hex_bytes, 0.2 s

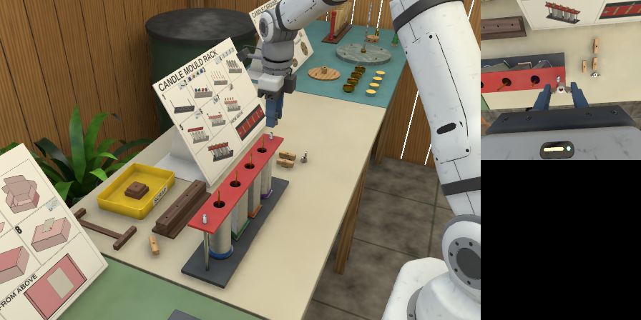R 86 487 927, 1 100 0, 41 0 91, 39. Base. Camera 686, 0 55 84, 100 -1 0

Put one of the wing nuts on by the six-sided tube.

81B7BA81B800800800BCA800800800
